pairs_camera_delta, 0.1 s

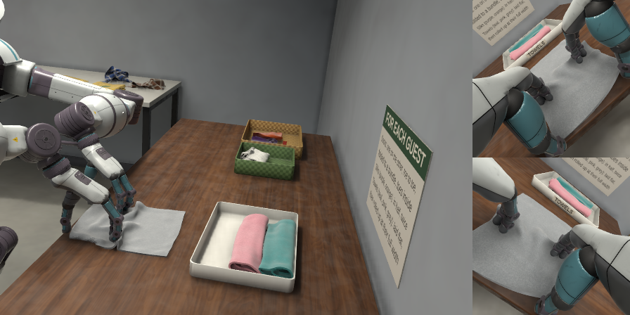R -374 182 1125, -13 93 33, 99 13 1, 98, tips 21 1 154, 30 116 155, 6 124 153. L -376 130 1276, -9 94 33, -94 -19 28, 82, tips 21 -8 153, 30 -109 154, 6 -112 154. Base. Camera 1402, 9 -94 -33

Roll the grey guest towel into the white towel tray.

R: position x=+0 y=+2 z=-3 rotation rx=+0.0 ry=+0.0 rz=+0.2 grip=-3 thumb thumb_x=+0 thumb_y=-1 thumb_z=+0 index index_x=+0 index_y=-1 index_z=+0 middle middle_x=+0 middle_y=-6 middle_z=+1 | L: position x=+2 y=+1 z=+0 rotation rx=+0.0 ry=+0.0 rz=+0.1 grip=-1 thumb thumb_x=+0 thumb_y=-1 thumb_z=+0 index index_x=+0 index_y=+1 index_z=+0 middle middle_x=+1 middle_y=+1 middle_z=+0 | base forward=+0 left=+0 turn_left=+0.0
